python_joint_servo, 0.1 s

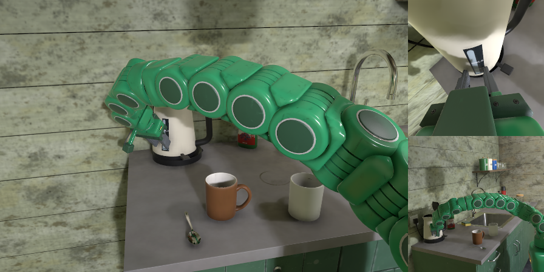R joints -4 20 -12 9 -31 25 86, 902 98 86, 40 -55 -73, -81 -59 0, 33. Camera 0 446 466, 81 -46 -35, -50 -87 -2
arm.servo_j([-0.063, 0.346, -0.207, 0.161, -0.547, 0.433, 1.495])
arm.gripper.move(0.033)

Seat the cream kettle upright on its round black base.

arm.servo_j([-0.062, 0.345, -0.207, 0.163, -0.547, 0.430, 1.494])
